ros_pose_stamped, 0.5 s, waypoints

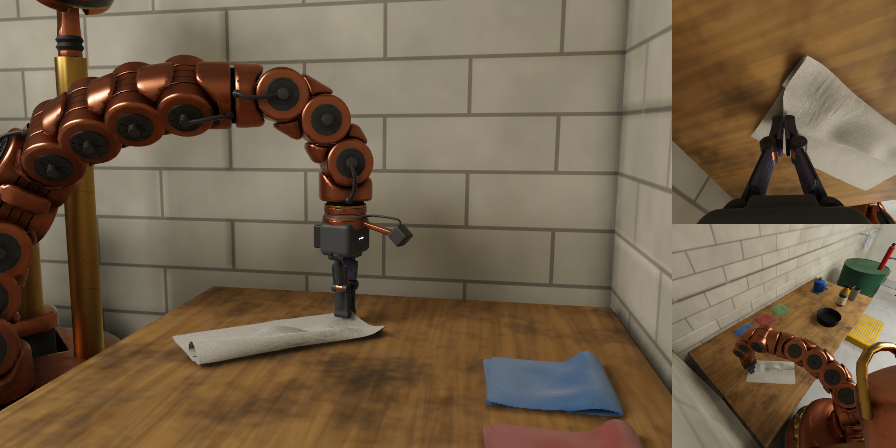R 327 488 27, 0 0 -100, 49 -87 0, 2. Camera 1121 -24 297, -84 52 -15, 53 85 0
pose: {position: {x: 0.3267, y: 0.4885, z: 0.0266}, orientation: {x: 0.967, y: 0.256, z: -0.002, w: 0.002}}
gripper: {position: 0.0015}

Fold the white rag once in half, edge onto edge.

pose: {position: {x: 0.3754, y: 0.4682, z: 0.0918}, orientation: {x: 0.913, y: 0.408, z: -0.002, w: -0.002}}
gripper: {position: 0.0000}
